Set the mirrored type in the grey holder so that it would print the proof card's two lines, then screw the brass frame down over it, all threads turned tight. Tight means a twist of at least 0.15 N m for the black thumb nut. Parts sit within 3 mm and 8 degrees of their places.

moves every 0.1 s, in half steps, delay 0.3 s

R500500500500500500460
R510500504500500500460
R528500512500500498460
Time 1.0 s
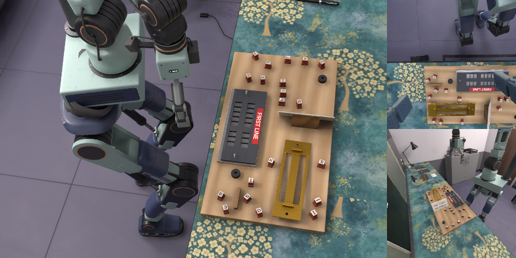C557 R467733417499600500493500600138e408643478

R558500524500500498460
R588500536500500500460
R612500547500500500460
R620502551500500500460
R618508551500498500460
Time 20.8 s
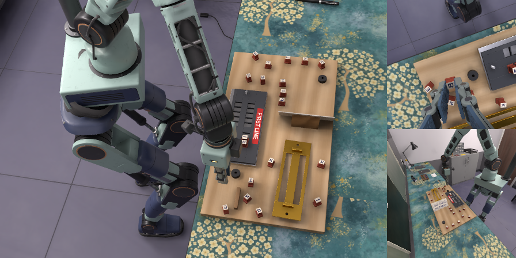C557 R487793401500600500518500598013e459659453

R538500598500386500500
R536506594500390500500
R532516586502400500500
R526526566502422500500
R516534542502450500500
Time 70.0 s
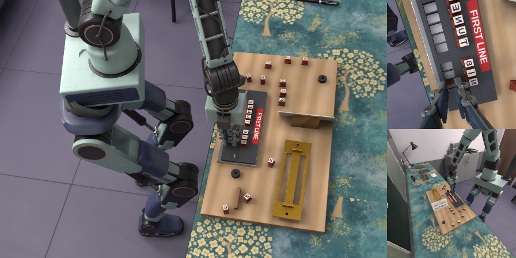C557 R489805432500600500598500481013e469661475

R498510496
R498510496
hold
hold
R498506496500502500511
R500498498500502500513
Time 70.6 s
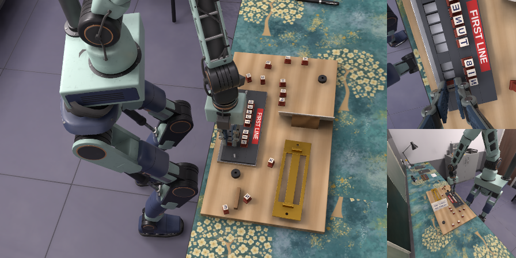C557 R489805432500600500598500481013e469661475

R500484498500498500500
R502466492498492500500
R508450468498478500500
R514440440500460500500
R520448412500442502500
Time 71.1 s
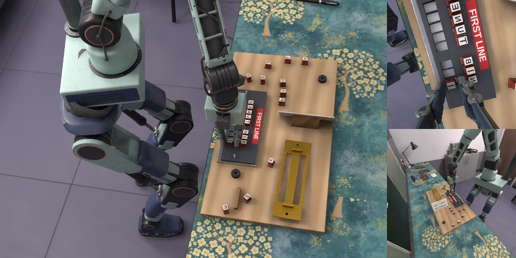C557 R489803431500600500598500482027e468661475

R524468394500428502500
R529500386498422500500
R527526388498424498500
R522546402498434500500e534554418
R518552424498450500500e530552432
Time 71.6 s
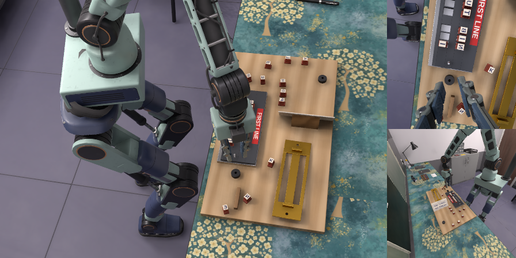C557 R495791411500600500595500530027e465659468

R512544458498470498500e518536456
R506530482498486498500
R502514498
hold
hold
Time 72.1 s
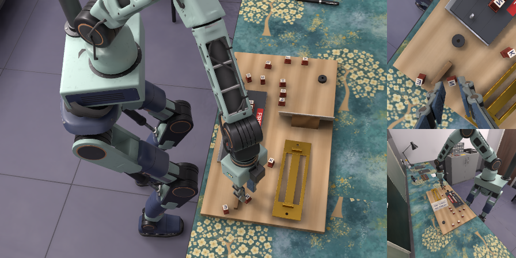C557 R499802391499600500571500570027e472671449

R498502504
R498504506
R498510504
R498516502
R500520500
